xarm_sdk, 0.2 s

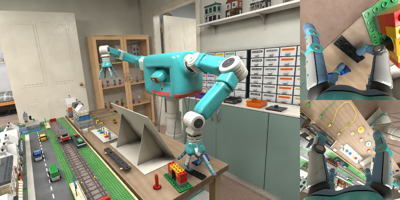R 333 -396 1153, 0 1 -100, 0 100 1, 126, tips 0 -73 123, 72 0 123, 0 72 123, -72 0 123. L 361 538 793, 0 0 -100, 99 10 0, 42, tips 0 27 111, 91 0 113, 0 -28 111, -93 0 112. Base. Camera 907 1039 1269, -55 -81 -22, -82 57 -8
right.set_servo_cartesian([332.5, -396.2, 1152.8, 179.5, 0.0, -179.8])
right.set_gripper_position(850)
right.move_thumb(0.0, -72.6, 123.2)
right.move_index(72.4, 0.0, 123.3)
right.move_middle(0.0, 72.4, 123.3)
right.move_ring(-72.4, 0.0, 123.3)
left.set_servo_cartesian([360.7, 538.5, 793.4, 179.8, -0.1, 96.0])
left.set_gripper_position(281)
left.move_thumb(0.0, 27.5, 111.5)
left.move_index(91.4, 0.0, 112.7)
left.move_middle(0.0, -27.6, 111.4)
left.move_ring(-92.5, 0.0, 111.8)
base.move(0.0, 0.0, 0.0)

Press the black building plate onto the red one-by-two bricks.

right.set_servo_cartesian([332.5, -396.2, 1152.9, 179.5, 0.0, -179.8])
right.move_thumb(0.0, -72.5, 123.2)
right.move_index(72.3, 0.0, 123.3)
right.move_middle(0.0, 72.3, 123.3)
right.move_ring(-72.3, 0.0, 123.3)
left.set_servo_cartesian([361.2, 536.5, 769.1, 179.6, -0.2, 95.9])
left.set_gripper_position(282)
left.move_thumb(0.0, 27.6, 111.8)
left.move_index(94.1, 0.0, 110.1)
left.move_middle(0.0, -27.5, 111.5)
left.move_ring(-95.2, 0.0, 109.2)
